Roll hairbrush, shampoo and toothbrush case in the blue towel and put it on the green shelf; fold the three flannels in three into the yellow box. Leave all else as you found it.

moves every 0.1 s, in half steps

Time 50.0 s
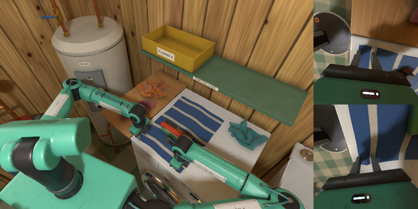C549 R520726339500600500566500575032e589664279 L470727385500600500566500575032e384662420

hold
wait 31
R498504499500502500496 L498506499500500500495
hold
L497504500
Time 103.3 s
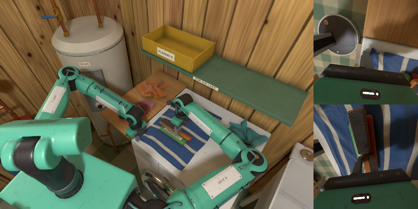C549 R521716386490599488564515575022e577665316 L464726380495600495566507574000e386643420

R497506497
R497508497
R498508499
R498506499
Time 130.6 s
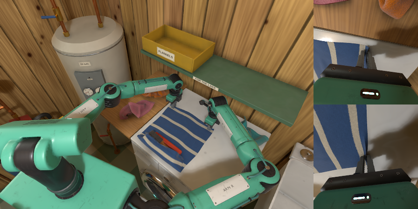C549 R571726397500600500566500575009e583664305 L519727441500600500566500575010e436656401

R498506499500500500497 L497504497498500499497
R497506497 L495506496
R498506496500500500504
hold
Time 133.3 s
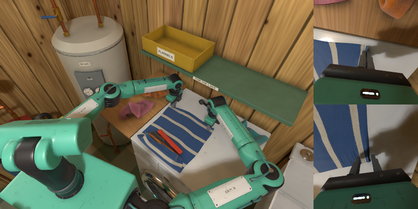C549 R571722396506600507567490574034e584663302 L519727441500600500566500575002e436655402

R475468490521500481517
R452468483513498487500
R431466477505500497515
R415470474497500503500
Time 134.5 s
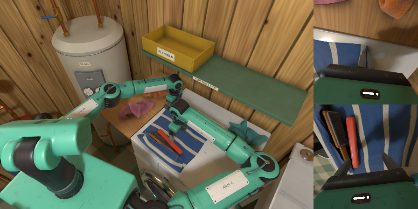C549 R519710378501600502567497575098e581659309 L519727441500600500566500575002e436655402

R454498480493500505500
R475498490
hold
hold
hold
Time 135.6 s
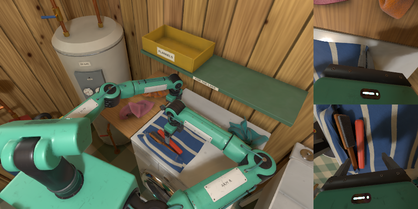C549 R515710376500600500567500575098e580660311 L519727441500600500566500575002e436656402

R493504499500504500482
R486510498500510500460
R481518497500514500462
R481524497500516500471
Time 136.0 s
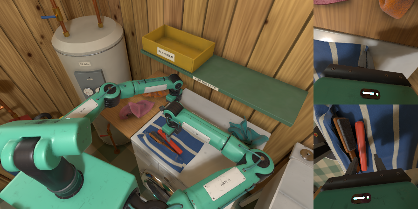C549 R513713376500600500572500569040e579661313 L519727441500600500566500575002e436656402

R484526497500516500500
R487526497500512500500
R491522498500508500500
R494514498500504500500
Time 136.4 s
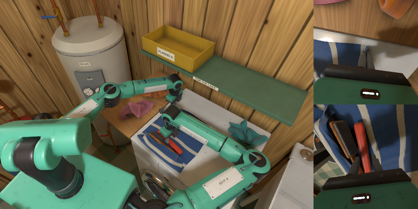C549 R511719375500600500578500563038e579664314 L519727441500600500566500575002e436656402

hold
R498500499
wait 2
R498506499
R498512499
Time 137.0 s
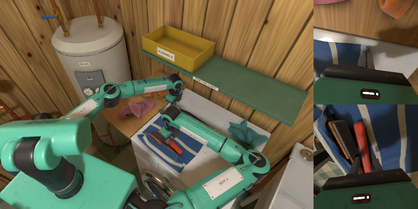C549 R511720375500600500578500563038e579665313 L519727441500600500566500575002e436656402

R500518497501502498500
R500520497
R500516497
R498512499
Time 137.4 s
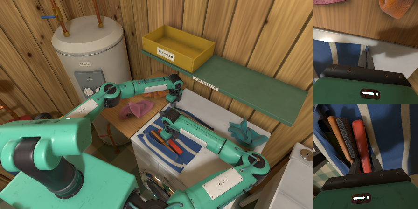C549 R511723375500600500578500562038e579667313 L519727441500600500566500575002e436656402

R498506499
hold
hold
hold
R497498500500500500497
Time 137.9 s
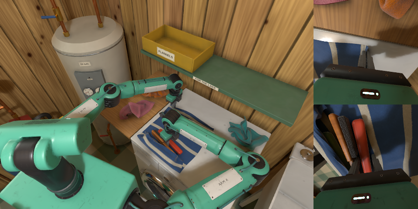C549 R511725375500600500579500562038e579668313 L519727441500600500566500575002e436656402

hold
R497498500500500500497
R498498499
R498498499500500500497
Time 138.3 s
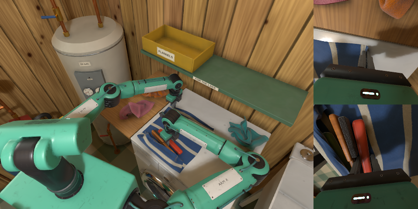C549 R511725375500600500579500562032e579668313 L519727441500600500566500575002e436656402

hold
R497498500500500500497
hold
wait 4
R503480503500498500500
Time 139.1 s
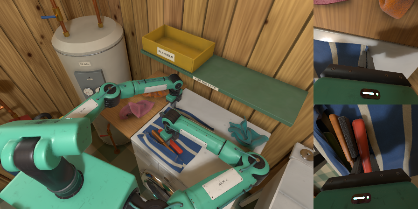C549 R511724375500600500579500562028e579667313 L519727441500600500566500575002e436656402

R512462507498496499500
R533464520498494499500
R553478531500490500500
R565490538500488500500
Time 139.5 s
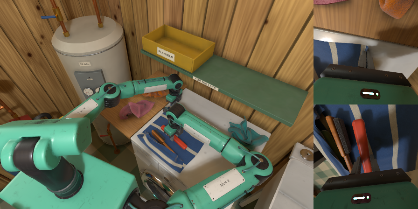C549 R518718379500600500575500566028e580664311 L519727441500600500566500575002e436656402

R568496541500490500500
R566498542500492500500e503490497
R565498544501490498500
R563506547501490498500
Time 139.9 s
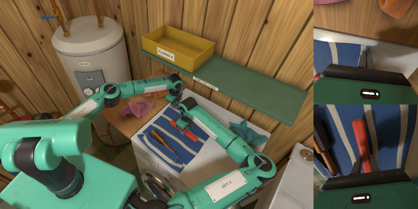C549 R533718388500600500570500572028e581662310 L519727441500600500566500575002e436656402

R555514546501492498500
R539518535501494498500
R525516520500496500500
R511508509
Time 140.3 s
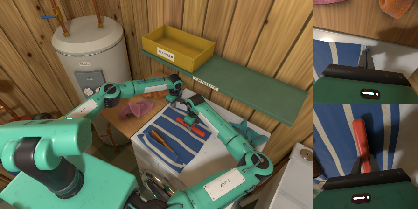C549 R543721396500600500566500575028e580664312 L519727441500600500566500575002e436656402

hold
R497498500501500498500
hold
hold
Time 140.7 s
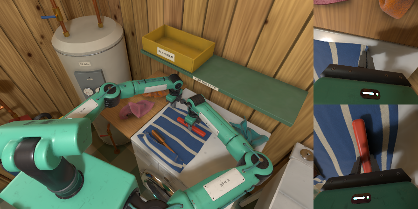C549 R543722396500600500566500575028e580664312 L519727441500600500566500575002e436656402

R497502500
R497506500
R498508499
R498506499
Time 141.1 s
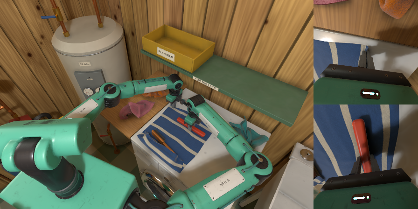C549 R543723396500600500566500575028e580664312 L519727441500600500566500575002e436656402

R497506500
R497506500
R497506500
R498498499 L497498497
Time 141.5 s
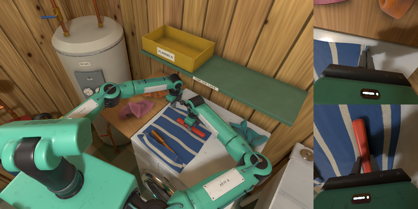C549 R543725397500600500566500575028e579665312 L519727441500600500566500575002e436656402

hold
hold
L496498499
hold
hold
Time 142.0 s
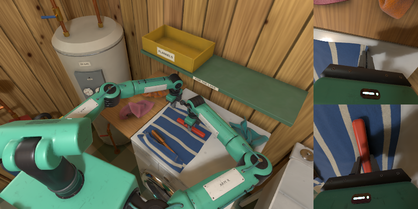C549 R543724397500600500566500575028e580665312 L519727441500600500566500575002e435655402

R497498500500500500515
hold
R497498497
R497498497
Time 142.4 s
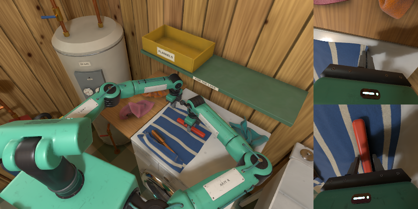C549 R543725397500600500566500575043e580665312 L519727441500600500566500575002e435655402

hold
hold
R494476498
R488454495497500500500
R473448488489500507500
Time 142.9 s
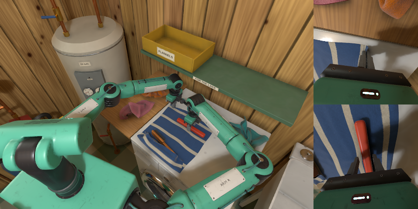C549 R542720396500600500566500575043e580663312 L519727441500600500566500575002e435655402

R456456481482502516500
R437464476476502522500
R421472470474502522500
R412480468474502522500
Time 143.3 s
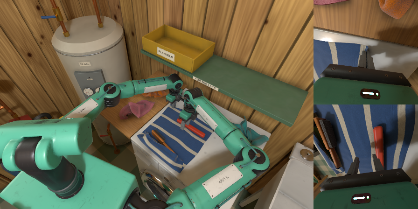C549 R530712391486598483565522572043e577662317 L519727441500600500566500575002e435655402

R412486468474502522500
R416494472474502522500
R421502473474502522500
R422510474474502522500
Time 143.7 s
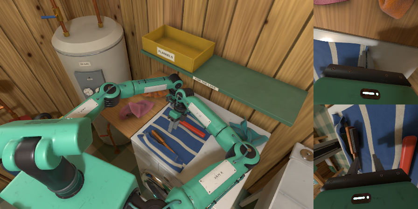C549 R512711385469588465561547565043e573667323 L519727441500600500566500575002e435655402

R427514478474502522500
R442514483480502517500
R461510488488500511500
R481504495493500505500
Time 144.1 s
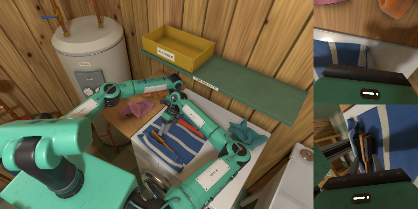C549 R500714381459578453555562556043e568673328 L519727441500600500566500575002e435655402

hold
hold
hold
R497498497507502495500
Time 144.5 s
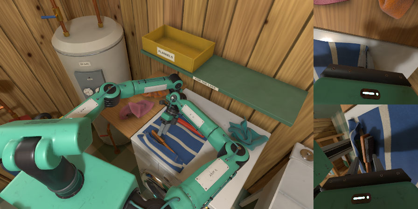C549 R499714381458577452554564555043e568673328 L519727441500600500566500575002e435655402

R497498495512502489500e507486495
R496496492516504484500
R494496492518504481500
R495496491519504480500
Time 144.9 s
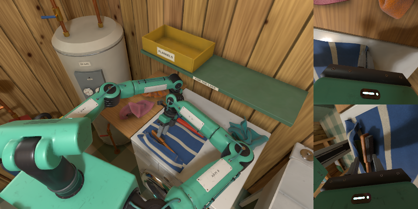C549 R498714380467587463562549561043e570670326 L519727441500600500566500575002e435655402

R496498492521506478500
R495498493521506478500
R494496492518504481500
R495496493514504486500
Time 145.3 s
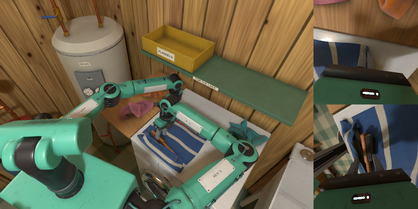C549 R497713378479595478571530564043e572665324 L519727441500600500566500575002e435655402

R498498496509502489500
R497498497505502494500
R497498497
R498498499500500500500
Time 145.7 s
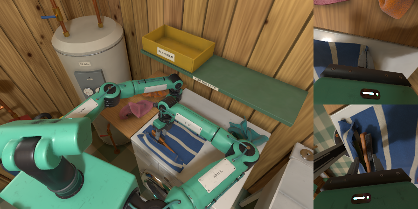C549 R498713378483597481573525564043e573664324 L519727441500600500566500575002e435655402

hold
R497500500
R495502503505500494500
R492504506513502487497
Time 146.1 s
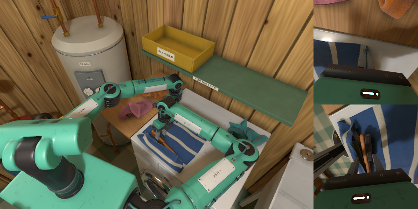C549 R497714378486598484573522564041e572664324 L519727441500600500566500575002e435655402

R491506511520504483500
R491506514522504479497e493480515
R493504512518502481500e493484515
R494502508513502487500e494492511
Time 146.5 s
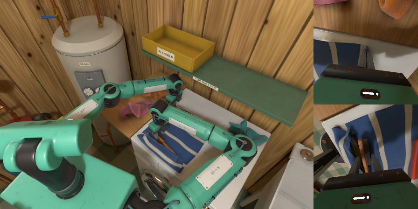C549 R496715381498600498577502564037e571661327 L519727441500600500566500575002e435656402

Re496498505
hold
hold
hold
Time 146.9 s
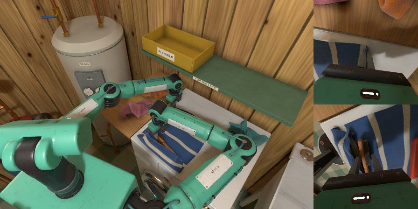C549 R496716381500600500577500564037e570660328 L519727441500600500566500575002e435656402

hold
R497502500
R498508499
R497510497
R497508497501500498500
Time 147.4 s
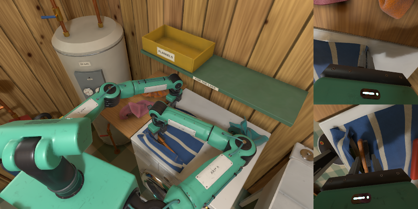C549 R496717381499600500577501564037e570661328 L519727441500600500566500575002e435656402

R498506499
R498506499
R498508499
R498508499
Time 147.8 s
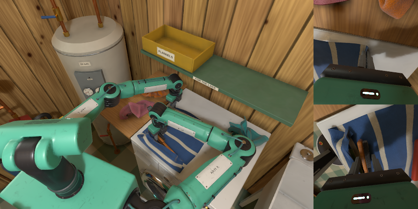C549 R496719381500600500577500564037e570662328 L519727441500600500566500575002e435656402

R498508499
R497508500
hold
hold
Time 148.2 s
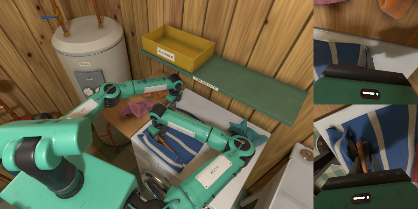C549 R496721381500600500577500564037e570663328 L519727441500600500566500575002e435656402

R497498497
hold
R498498499500500500497
hold
